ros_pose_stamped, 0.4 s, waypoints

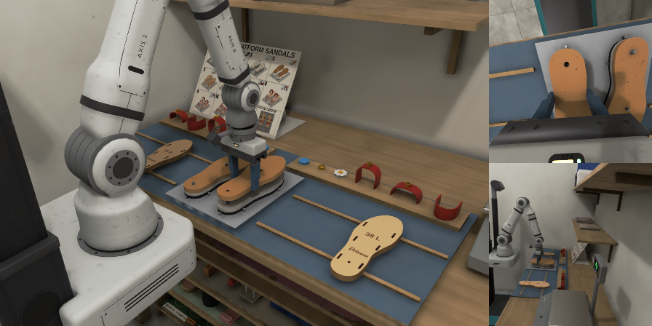R 399 -43 837, 0 0 -100, 11 99 0, 59. Base. Camera -320 -633 1390, 68 56 -48, 62 -78 -3
pose: {position: {x: 0.3987, y: -0.0429, z: 0.8372}, orientation: {x: -0.053, y: -0.999, z: 0.002, w: 0.001}}
gripper: {position: 0.0594}
base: {forward: 0.0000, left: 0.0000, turn_left: 0.000}

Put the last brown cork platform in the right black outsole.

pose: {position: {x: 0.3986, y: -0.0414, z: 0.8354}, orientation: {x: -0.053, y: -0.999, z: 0.000, w: 0.000}}
gripper: {position: 0.0497}
